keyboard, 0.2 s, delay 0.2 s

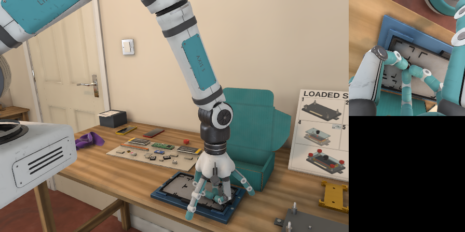R 98 424 615, 0 100 0, -46 0 89, 7, tips 0 -11 132, 104 -34 136, 7 9 132, -7 9 132, -104 -34 136. Base. Camera 442, -1 27 96, 100 4 0

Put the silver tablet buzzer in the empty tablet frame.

> x2
